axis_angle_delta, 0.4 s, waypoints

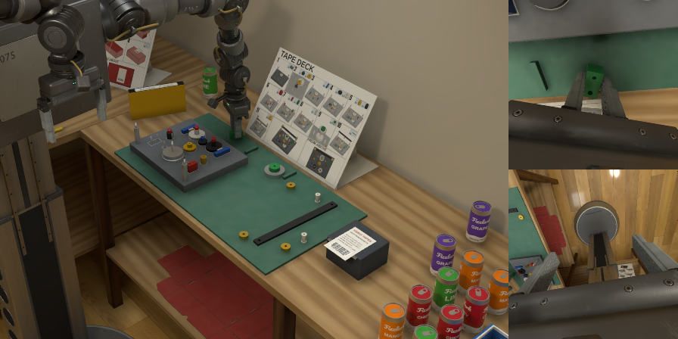R 315 -29 534, 0 0 -100, 0 -100 0, 110. L -25 720 40, 0 0 -100, -92 39 0, 24. Base. Camera 1506 -687 1335, -59 57 -57, 70 72 0

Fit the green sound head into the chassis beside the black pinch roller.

right position: 0.0 -0.1 0.0
left position: -3.1 -5.3 6.0; rotation: 0.00 0.01 -1.00 37.8; gripper: 0.0
base: 0.0 0.0 0.0
